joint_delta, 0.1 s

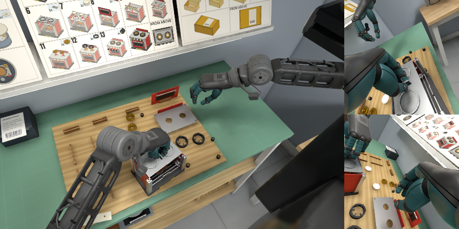R joints 48 76 -64 125 76 -31 -4, 471 -192 212, 18 20 -96, 62 74 27, 15, tips 15 32 125, 24 62 125, 7 62 125, -10 40 66. L joints 28 37 -48 119 65 -66 -23, 390 20 147, -1 -12 -99, -18 98 -12, 0, tips 15 -37 124, 23 -51 125, 6 -53 125, -11 -43 56. Torso joints 541. Base. Camera 113 222 798, 48 -39 -79, -55 -83 9

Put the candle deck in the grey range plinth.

R500500500500500500499501t500500500i500500500m500500500r500500500 L508496498497502491499500t503487496i498508496m500505497r500500500 B500500500
